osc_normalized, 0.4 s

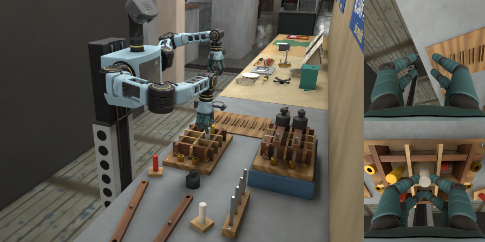R 394 -33 108, -1 -3 -100, 0 -100 3, 14, tips 19 -14 130, 19 16 131, -19 5 128, -19 -5 128. L 272 499 217, 0 1 -100, 94 -35 0, 28, tips 18 22 131, 19 -22 131, -19 -22 131, -19 21 131. Base. Camera 797 -1253 693, -36 85 -39, 92 39 0

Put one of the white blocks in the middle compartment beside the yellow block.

[0.005, 0.000, -0.062, 0.000, 0.000, 0.000, 1.00, 0.000, 0.000, 0.000, 0.000, 0.000, 0.000, 0.000, 0.000, 0.000, 0.000, 0.000, 0.000, 0.000, 0.000, 0.000, 0.000, 0.000, 0.000, 0.50, 0.000, 0.000, 0.000, 0.000, 0.000, 0.000, 0.000, 0.000, 0.000, 0.000, 0.000, 0.000, 0.000, 0.000, 0.000]
